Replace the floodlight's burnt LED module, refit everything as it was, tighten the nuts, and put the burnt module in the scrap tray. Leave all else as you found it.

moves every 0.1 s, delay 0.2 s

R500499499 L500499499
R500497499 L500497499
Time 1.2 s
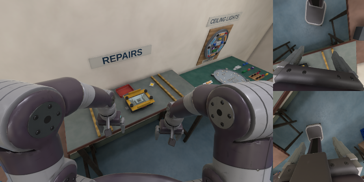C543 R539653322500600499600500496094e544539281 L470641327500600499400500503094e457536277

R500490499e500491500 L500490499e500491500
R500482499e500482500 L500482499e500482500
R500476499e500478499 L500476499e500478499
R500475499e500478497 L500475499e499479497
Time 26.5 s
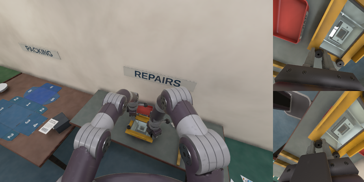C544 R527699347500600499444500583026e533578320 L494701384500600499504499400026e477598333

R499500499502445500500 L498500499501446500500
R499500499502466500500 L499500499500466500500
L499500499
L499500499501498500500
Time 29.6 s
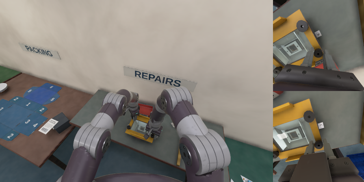C544 R527700347499600500582501443033e533577319 L494701384500600500460500591033e477598333

R500500499500558500500 L500499499500558500500
R500500499500558500500 L500499498500558500500
R500499499500558501500 L500499498500559500500
R500499499500559501500 L499499499501559501500
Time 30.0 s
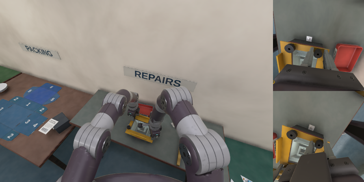C544 R527700347499600500518500402033e533577320 L494701384500600499536500593033e477598333

R500499498500559501500 L500499499501558501500
R500499498500554501500 L500499499500554500500
R500499499500533500500 L499499499499533500500
R499499499500511500500 L499499499500511500500
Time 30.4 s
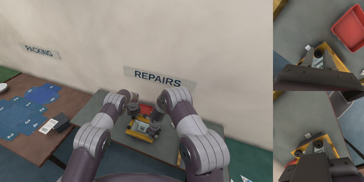C544 R527700347499600500426500433033e533577320 L494701384500600500598500518033e477598333

R499499499
hold
R500499499500500500467 L500499498500500500467
hold
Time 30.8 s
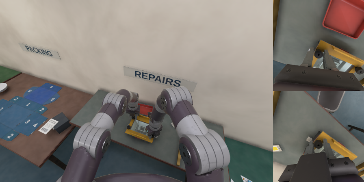C544 R527700347499600500409500458033e533577319 L494701384500600500599500488033e477598333

hold
hold
R500500499500496500500 L500499499500496500500
R500499499500475500500 L500499499500475500500
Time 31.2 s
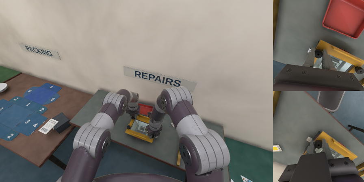C544 R527700347499600500409500458026e533577320 L494701384500600500599500488026e477598333

R500499499500453499500 L500499499500453500500
R500499499501443499500 L500499499500443499500
R500499499501442499500 L500499499501442499500
R500499499501441499500 L500499499501442499500
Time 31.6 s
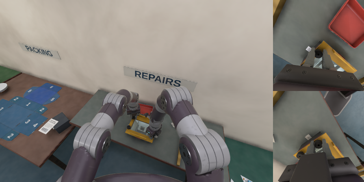C544 R527700347499600500431499427026e533577320 L494701384500600500597501526026e477598333

R500499499501441499500 L500499499501441499500
R500499500502442499500 L501499499501441499500
R500499500502442499500 L501499500501442499500
R500499500502441499500 L501499500501442499500
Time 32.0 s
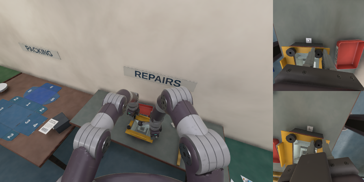C544 R527700347499600499514499401026e533578320 L494701383499600499540501592026e477598333

R500499500502441499500 L501499500502441499500
R500499500502442500500 L501499500502441499500
R500499500502442500500 L501499501502442500500
R500499500502441500500 L501498501502442500500
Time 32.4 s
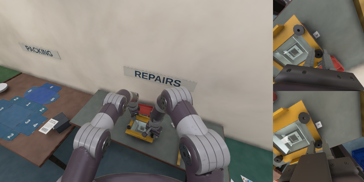C544 R527700347500600499586500450026e533578320 L494701383499600499453501588026e477598333

R500499500502441500500 L500498501502441500500
R499499500502442500500 L500498501502441500500
R499498500502442500500 L500498501502441500500
R499498500502442500500 L500498501502442500500
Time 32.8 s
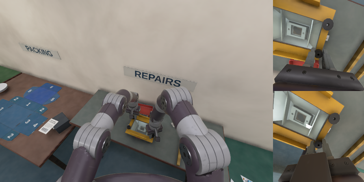C544 R527699347500600499593501537026e533578320 L494701383500600498402500518026e477598333

R499498500502442500500 L499498501501442500500
R499498500502441500500 L499498501501441501500
R499498499502441500500 L499498501501441501500
R499499499501442499500 L499499500501442500500
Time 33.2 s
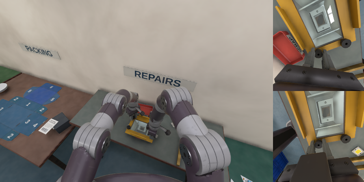C544 R527699347500600499530501595026e533578319 L494700383500600499424499434026e477598333

R499500499500442499500 L499499500501442499500
R499499499500442499500 L499499500501442500500
R499499499501442500500 L499499500501442500500
R500499499501442500500 L499498499501441500500
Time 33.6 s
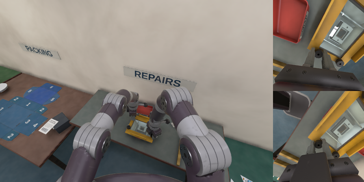C544 R527699347500600500453500588026e533577319 L494700384500600499493499400026e477598333

R500499499500446499500 L499498499501445500500
R499499499500466499500 L499499499500467500500
R499499499500488500500 L499499499500489500500
hold
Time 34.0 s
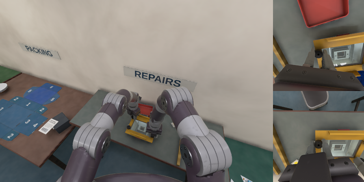C544 R527699347500600500401500510026e533577319 L494700384500600500580500440026e477597333

hold
R500490499500508500500 L499491499500506500500
R502482497500519500500 L497483499500515500500
R512485492500533500500 L487484504500528500500
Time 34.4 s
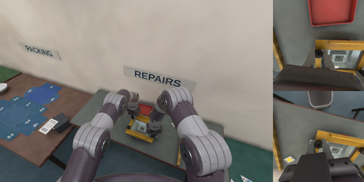C544 R527699347500600500400500500026e533577319 L494700384500600500585500448026e477597333

R523492487500544500500 L476491508500539500500
R528498485500549501500 L472498512500544500500
R527503486499550500500 L472504513500545501500
R519515490499550500500 L480516509500545501500
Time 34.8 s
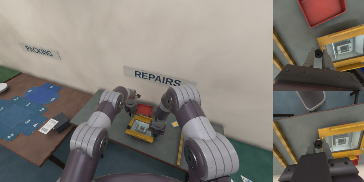C544 R533693344499600501411499545026e537572316 L489695386500600500558500418026e473594333

R509526495500550500500 L490527504501545501500
R503531498500551500500 L497533501501545500500
R501533499500549500500 L500534500500543500500
R500528499500541500500 L500527499500535500500
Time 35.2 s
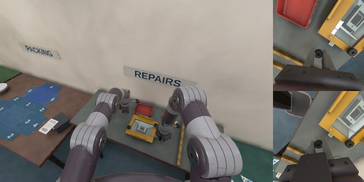C544 R541698340499600500459500591026e542576318 L480700390500600499501499400026e469601336

R500521499501532501500 L500519498501524500500
R500514498501518501500 L500512498501512500500
R500507498500507500500 L500506498500504500500
R499502498 L500502498500501500500
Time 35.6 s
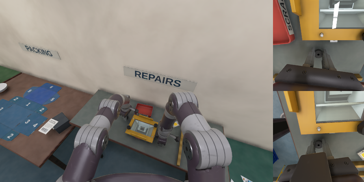C544 R541713340500600500531500595026e542587323 L480714390500600500443500418026e469612337

R499501499
hold
hold
R500499500 L500499499500500500500
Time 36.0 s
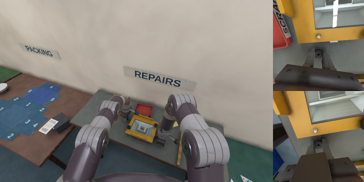C544 R541715340500600500537500593026e542589324 L480716391500600500440500420026e469614337

hold
hold
hold
R500499499500500500516 L500499499500500500516
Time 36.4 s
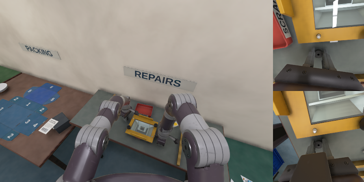C544 R541714340500600500537500593026e542589324 L480716391500600500439500420026e469614337

hold
hold
L499499499
R499499498
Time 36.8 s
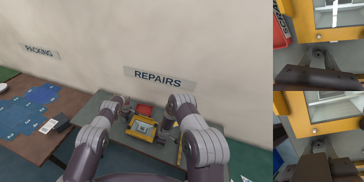C544 R541714340500600500537500593042e542589324 L480716391500600500439500421042e469614337

R499496498501507500500 L500496498500508500500
R500492498500518500500 L500491498500519500500
R500486498500531500500 L500485498500532500500
R500480499500542501500 L499480498500543500500
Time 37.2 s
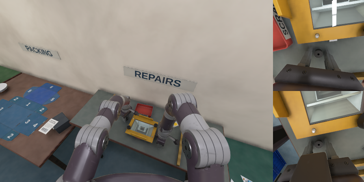C544 R541714340500600501541500591042e542588323 L480715390500600500435500424042e469614337

R500477499500547501500 L499476498500549501500
R500476499500549500500 L500475498500551501500
R499476498500550501500 L500476498500551501500
R499477499500550501500 L500477498500551501500
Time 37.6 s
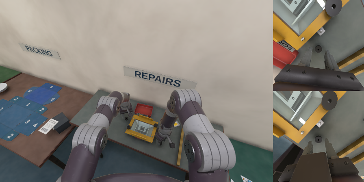C544 R541705340500600501589500545042e542581321 L480706390500600500401500484042e469606336

R500478500499549501500 L500478497499551501500
R499480502499549501500 L500479496499551501500
R498486509500549501500 L502486489500551500500
R496493516500549500500 L504493482500551500500
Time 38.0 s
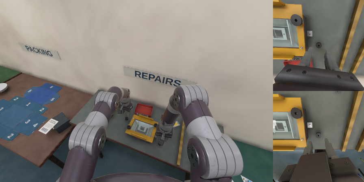C544 R541696340500600501598500480042e542572317 L480697390500600500414500551042e469597335

R495498520500550501500 L504497478500551501500
R495499521500550501500 L504499477500551501500
R495499521500549501500 L505500477500551501500
R494499522500549501500 L505500476499551501500
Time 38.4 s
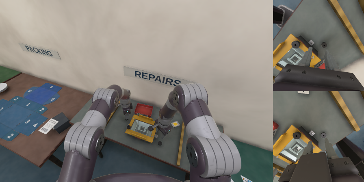C544 R540692348500600500549500413042e542571317 L482693382500600501485499599042e469589332

R494499522500550500500 L505499476499551501500
R495499521501550500500 L505499477500550500500
R495499521501549501500 L504499476500550500500
R495500520501549501500 L504500476500551500500
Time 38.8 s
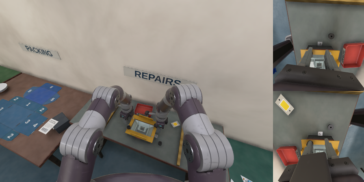C544 R537692358500600499475500403042e540575321 L484694372500600500559500581042e471583328

R496504516501548500500 L504504482500550501500
R498510509500545500500 L502510489500547501500
R499514504500533501500 L501515494499535500500
R500515501501518501500 L500516498499518500500
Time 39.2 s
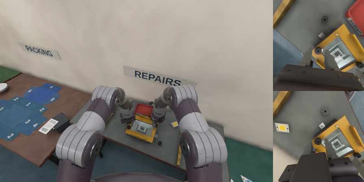C544 R536694366500600500416500446042e540579324 L485695364500600501599500517042e473580325

R500511499501507500500 L500510500500507500500
L500503499
hold
hold
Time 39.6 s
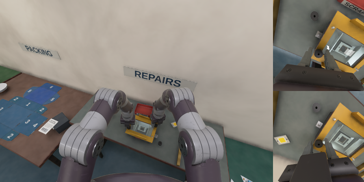C544 R536700367500600500405500468042e539584326 L485701363500600500600500491042e474584326

hold
hold
hold
hold
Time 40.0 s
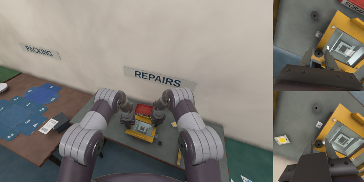C544 R536700367500600500405500468042e539584327 L486701363500600500600500491042e474584326

hold
R500499499500501500492 L500499499500501500492
R499500500500501500460 L500499499500501500460
R499500500500500500466 L500500499501500500466
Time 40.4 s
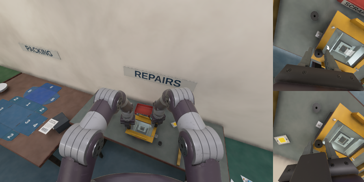C544 R536700367500600500405500468041e539584326 L486701363500600500600500491042e474584326

L500500499
hold
R500500500500496499500 L500500499500496500500
R500500500500475499500 L500500499500475500500
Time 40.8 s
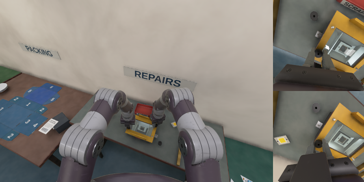C544 R536700367500600500405500469026e539585327 L486701364500600500600500490026e474584326

R500500500500453499500 L500500499500453500500
R500500500500443499500 L500500499500443499500
R500500500500441499500 L500500499500441499500
R500500500501441499500 L500500499500441499500
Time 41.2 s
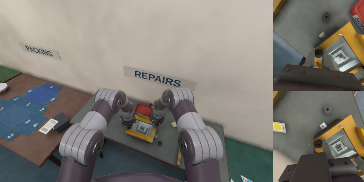C544 R536700367499600500430499429026e540585327 L486701364500600500593500538026e474584326

R500500500501441499500 L501500499501441499500
R500500500501441499500 L501500499501442498500
R500500500502441499500 L501500499501442498500
R500500500502440499500 L501500500501441498500
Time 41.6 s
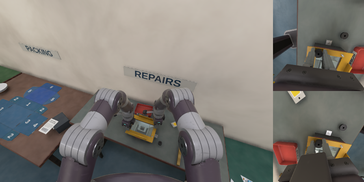C544 R536700367499600499501499400026e540585327 L486701364499600500538501593026e474585326

R500500501502440499500 L501500500502441498500
R500500501502441499500 L501500500502441499500
R500500501502441500500 L501500500501441499500
R500500501501441500500 L501500500501442499500
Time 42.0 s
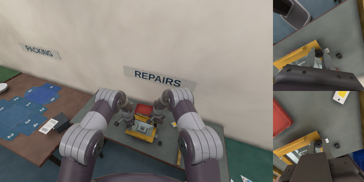C544 R536700367500600499585499448026e540585327 L486701363499600499442500581026e474585326

R499500501501441500500 L501500500502442499500
R499500501501441500500 L500500501502442499500
R499500501501441500500 L500500501501442499500
R499500500501441500500 L500500501501441499500
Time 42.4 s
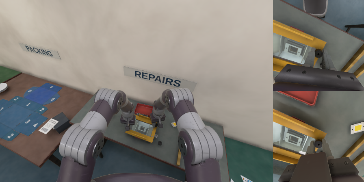C543 R536700367500600499594500534026e539585327 L486701364500600499400500505026e474585327

R499500500501441500500 L500500501501441499500
R499500500500441500500 L500500500502442499500
R499500500500441500500 L500500500502442499500
R499500500500441499500 L499500500502441499500
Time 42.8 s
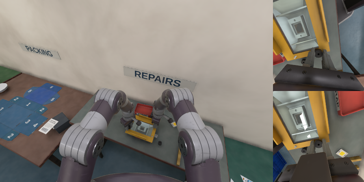C543 R535699367500600500531500595026e539585327 L486701364500600499434499425026e474585327

R499500500500441499500 L499500500502441499500
R499500500500441499500 L499500500502442499500
R500500500500441499500 L499500500502442500500
R500500500501441499500 L499500500502441500500
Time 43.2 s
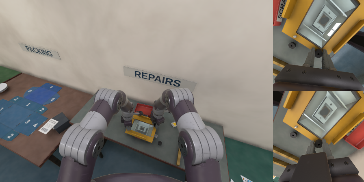C544 R535699367500600500445500584026e539585327 L486700364500600499518499402026e473585327

R500500500501445499500 L499500499502445500500
R500500500501466499500 L499500499502467500500
L499501499501489500500
R499501500501498499500
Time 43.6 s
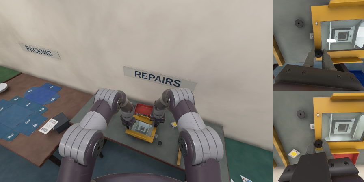C544 R536699367499600499402499522026e539585327 L486700364500600499581499441026e474585326

hold
R499499499500500500500 L499499499500500500500
hold
hold
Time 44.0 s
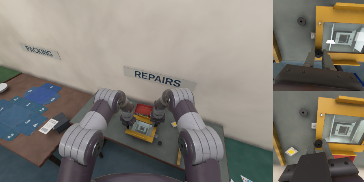C544 R535699367499600500401499512026e539585327 L486700364500600499586499450026e473585326

hold
L499499499500500500500
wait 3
R499499499500504500510 L499499499501504500510
R500500500500525499507 L499500499501526500507
R500500500500547499500 L500500499501548501500
